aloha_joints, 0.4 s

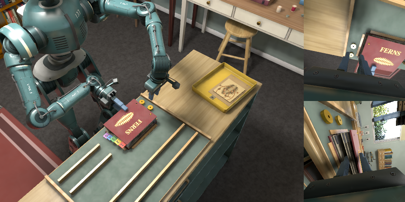R joints 48 24 -95 114 -31 -91 4, 465 -34 61, 97 2 -22, 22 0 97, 31. L joints 99 10 -107 56 113 -90 43, 551 75 137, -17 0 -99, 1 -100 0, 29. Torso joints 408. Base. Camera 1084 -568 1085, -42 49 -76, 76 64 0
[1.729, 0.178, -1.870, 0.975, 1.968, -1.565, 0.754, 0.26, 0.841, 0.422, -1.659, 1.998, -0.542, -1.595, 0.064, 0.28, 0.408, 0.000, 0.000, 0.000]

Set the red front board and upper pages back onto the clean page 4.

[1.727, 0.178, -1.870, 0.975, 1.968, -1.563, 0.753, 0.26, 0.889, 0.420, -1.509, 2.061, -0.147, -1.615, -0.080, 0.39, 0.409, 0.000, 0.000, 0.000]
